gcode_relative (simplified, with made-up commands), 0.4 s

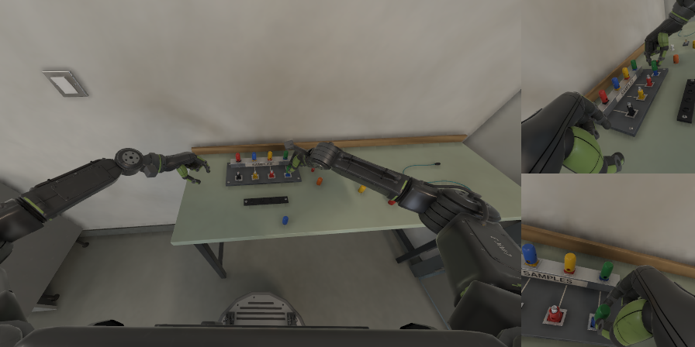R 591 -116 62, 7 34 -94, 99 -17 1, 7, tips 15 32 124, 15 62 125, 6 45 64, -10 42 57, -22 42 52. L 520 219 94, 0 -45 -89, -77 57 -29, 22, tips 15 -21 124, 15 -73 125, 6 -44 74, -10 -40 66, -21 -39 60. Base. Camera 102 2 580, 66 1 -75, 1 -100 0

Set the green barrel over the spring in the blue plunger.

T1 G91 G1 X0.0 Y0.1 Z2.1 A0.0 B0.0 C0.0 S16.1
T1 M100 (thumb) -0.1 -14.4 1.7
T1 M100 (index) -0.6 13.9 1.8
T1 M100 (middle) 0.0 0.0 1.1
T1 M100 (ring) 0.0 -0.1 1.1
T1 M100 (little) -0.2 0.0 1.0
